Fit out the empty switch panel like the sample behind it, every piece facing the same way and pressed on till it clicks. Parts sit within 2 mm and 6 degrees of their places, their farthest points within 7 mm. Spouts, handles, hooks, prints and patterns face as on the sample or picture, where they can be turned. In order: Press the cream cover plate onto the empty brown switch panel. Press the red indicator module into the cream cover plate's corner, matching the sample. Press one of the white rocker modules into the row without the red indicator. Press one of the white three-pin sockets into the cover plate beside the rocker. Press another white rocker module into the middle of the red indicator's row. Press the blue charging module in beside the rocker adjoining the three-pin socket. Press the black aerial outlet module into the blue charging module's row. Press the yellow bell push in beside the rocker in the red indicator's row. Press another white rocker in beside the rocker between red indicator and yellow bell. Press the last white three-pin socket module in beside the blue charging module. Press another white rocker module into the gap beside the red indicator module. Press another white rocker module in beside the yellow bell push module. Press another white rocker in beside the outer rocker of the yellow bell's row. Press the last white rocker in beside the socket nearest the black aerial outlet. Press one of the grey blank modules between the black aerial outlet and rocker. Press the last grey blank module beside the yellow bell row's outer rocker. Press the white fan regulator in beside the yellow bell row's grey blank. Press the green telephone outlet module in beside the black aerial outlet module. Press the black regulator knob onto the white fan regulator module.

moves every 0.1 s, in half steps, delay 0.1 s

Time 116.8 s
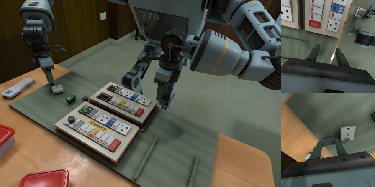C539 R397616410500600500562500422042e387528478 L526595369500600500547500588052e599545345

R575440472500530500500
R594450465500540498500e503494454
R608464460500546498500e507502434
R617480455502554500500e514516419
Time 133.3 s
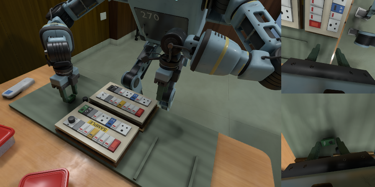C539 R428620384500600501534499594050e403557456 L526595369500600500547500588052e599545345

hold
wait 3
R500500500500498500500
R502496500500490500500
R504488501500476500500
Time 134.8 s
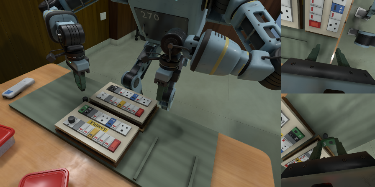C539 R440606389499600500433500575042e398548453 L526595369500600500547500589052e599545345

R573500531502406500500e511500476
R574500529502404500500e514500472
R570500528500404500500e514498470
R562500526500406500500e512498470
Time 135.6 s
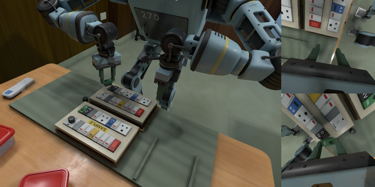C539 R468605401500600500423500437042e403546442 L526595368500600500547500588052e599545345

R509506504500440500500
R504502501500466500500
R502502500500484500500
hold
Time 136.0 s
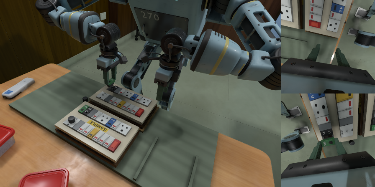C539 R470606401500600501451501413042e404544439 L526595369500600500547500588052e599545345

hold
hold
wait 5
R500512500
R500524500
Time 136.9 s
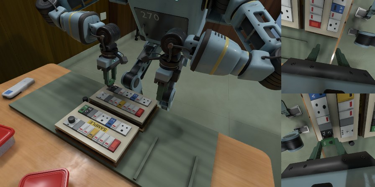C539 R470607401500600501453501412042e404544439 L526595368500600500547500589052e599545345

R500524500
R500516500
R500514500
R500516500
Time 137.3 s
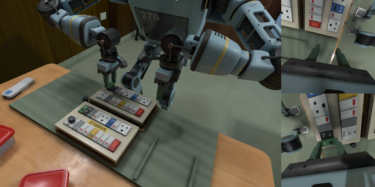C539 R470611401500600501453501412042e404546439 L526595368500600500547500589052e599545345

R500520500
R500526500
R500532500
R500536500
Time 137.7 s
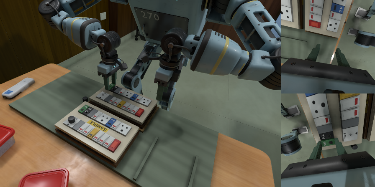C539 R470614401500600501453500412042e405548440 L526595369500600500547500588052e599545345

R500538502
hold
hold
R500516502
R500504502500500500510
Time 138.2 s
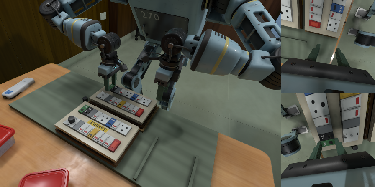C539 R470615401500600501453500412042e405548440 L526595369500600500547500588052e599545345

R502500502
hold
hold
hold
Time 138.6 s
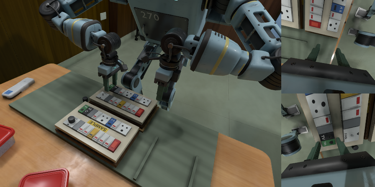C539 R470615402500600501453500412052e405549440 L526595369500600500547500588052e599545345

R498494498
R494488497
R478478488
R458474477500502500481e478468508
R428486462e472464519
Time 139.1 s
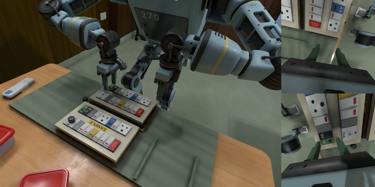C539 R468612400500600501453500412052e404547440 L526595368500600500547500588052e599545345

R410504452e475472526
R406524449
R417538455
R445538471
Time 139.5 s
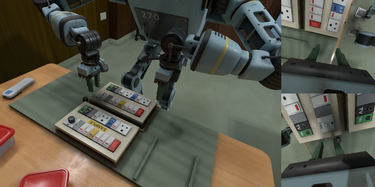C539 R451613391500600501452500412033e399541445 L526595369500600500547500589052e599545345

R472530486
R491520494
R498510498
R502504500
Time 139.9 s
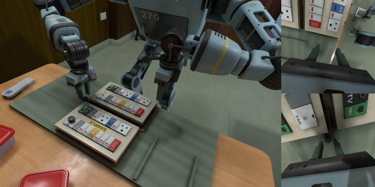C539 R442619387500600501453501412033e399543446 L526595369500600500547500589052e599545345

hold
hold
hold
hold
R500510500
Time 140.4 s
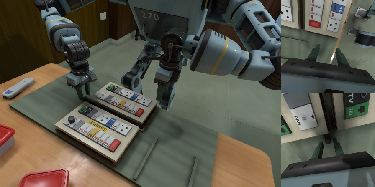C539 R443620387500600500453500412033e399543446 L526595368500600500547500588052e599545345

R500518502
R500518502
R500514500
hold
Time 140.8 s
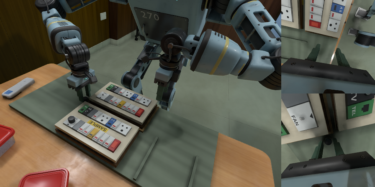C539 R443622387500600500453500412033e400544446 L526595368500600500547500588052e599545345

hold
R500500500500500500477
hold
hold
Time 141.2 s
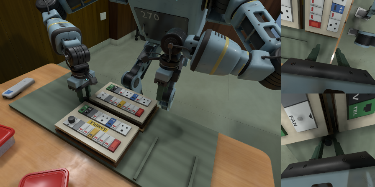C539 R443624387500600500453500412029e400545446 L526595369500600500547500588052e599545345

hold
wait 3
R500496500
R500488500
R500472500
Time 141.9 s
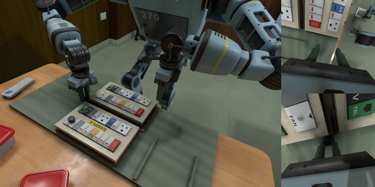C539 R443623387500600500453500412021e400545446 L526595368500600500547500588052e599545345

R504458501
R521446498e494474487
R542440494
R569452491
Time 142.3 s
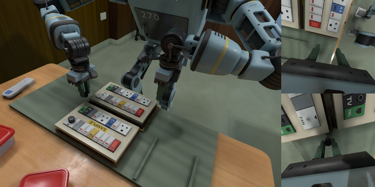C539 R444615387500600500452500412021e399541445 L526595369500600500547500588052e599545345

R583468490
R575484492
R554494494
R529500498
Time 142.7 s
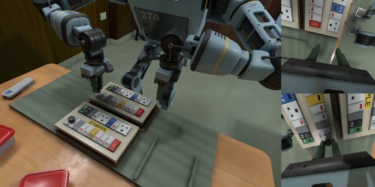C539 R460607385499600500452500412021e404541435 L526595368500600500547500589052e599545345

R511500498
hold
hold
hold
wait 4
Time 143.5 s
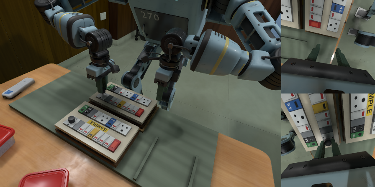C539 R464607385500600500452500412021e406542433 L526595369500600500547500588052e599545345

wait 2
R500506498
R500510498500498500500
R500512500
R500510500
R500510500
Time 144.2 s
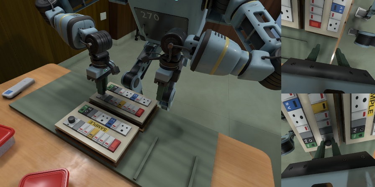C539 R464609384500600501453500412021e406543433 L526595368500600500547500589052e599545345

R500512500
R500514500
R500516500
R500522500
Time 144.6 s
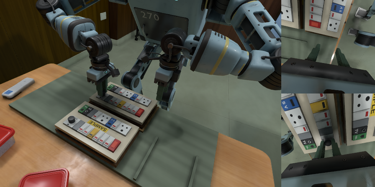C539 R464611384500600501453500412021e407544433 L526595369500600500547500589052e599545345

R500528500
R500530500
hold
hold
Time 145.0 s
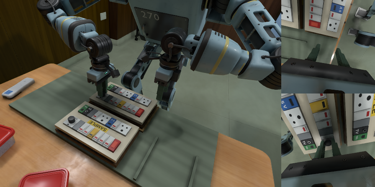C539 R464612384499600500453500412021e407544434 L526595369500600500547500588052e599545345

hold
R500516500e500500500
R500504500500500498510
R500502500
hold
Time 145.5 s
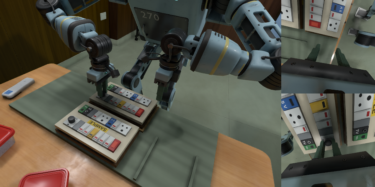C539 R464612384500600501453501412030e407543433 L526596368500600500547500589052e599545345

hold
R500498500
R500494500
R500488500
R497472507
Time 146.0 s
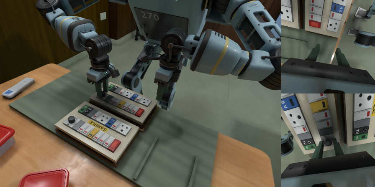C539 R464612384500600501453501412031e407543434 L526595368500600500547500588052e599545345

R492456521500500500529
R478448549
R469448577
R462460590
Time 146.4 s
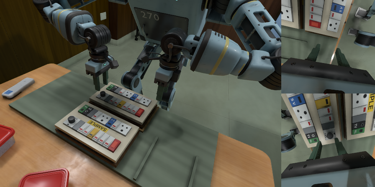C539 R462603390500600500453501412050e402540437 L526595368500600500547500589052e599545345

R465476585e457474573
R476490561
R488496532
R493500513
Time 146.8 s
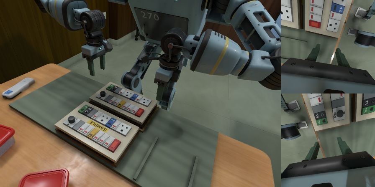C539 R455597407500600500453500412060e393535452 L526595369500600500547500588052e599545345

hold
hold
hold
hold
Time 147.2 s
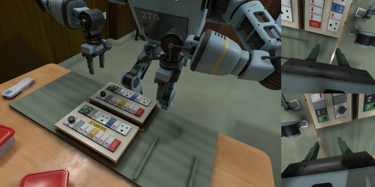C539 R454597408501600501453501412060e393534454 L526595369500600500547500589052e599545345

hold
hold
hold
hold
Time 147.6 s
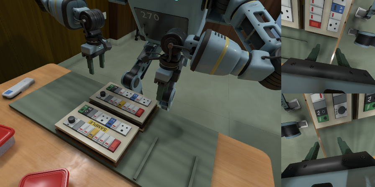C539 R454597408501600501453501412060e393534454 L526595368500600500547500588052e599545345

hold
hold
hold
hold
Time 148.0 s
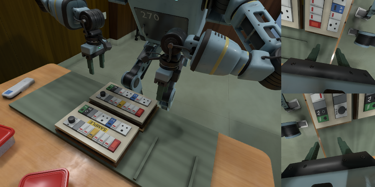C539 R454597408500600501453501412060e393534454 L526595368500600500547500588052e599545345

done
